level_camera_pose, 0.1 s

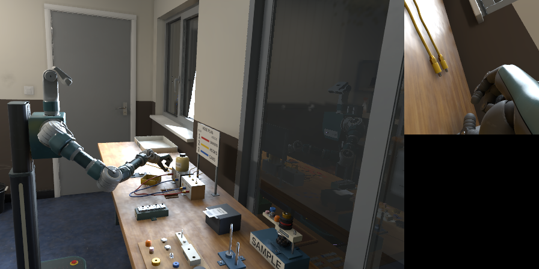R -179 597 1749, 56 79 24, 18 -40 90, 6, tips 17 32 107, 18 63 108, 6 44 74, -10 40 66, -21 39 59. Base. Camera 653, 1 20 98, 100 -5 0
R455649687556579524518460590006t500500500i500500500m500500500r500500500l500500500 B500500500

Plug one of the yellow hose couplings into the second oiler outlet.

R451650700553584505537472588006i500499500r500500499l500500499
